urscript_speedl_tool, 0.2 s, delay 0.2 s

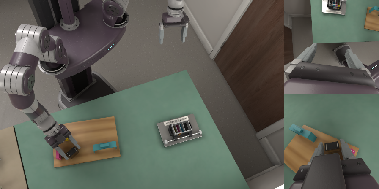R -196 1174 246, 56 64 -53, -69 0 -72, 56. L 232 953 716, 7 90 -43, -98 -1 -18, 94. Base. Camera 1234, 9 91 41, 100 -10 0

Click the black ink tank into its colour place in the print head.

speedl(in_tool([0.001, -0.003, 0.000, 0.04, 0.00, -0.03]), a=5) # right
rq_move(212) # right
speedl(in_tool([0.000, 0.000, 0.000, 0.00, 0.00, 0.00]), a=5) # left
rq_move(0) # left
set_base([0.000, 0.000, 0.00])
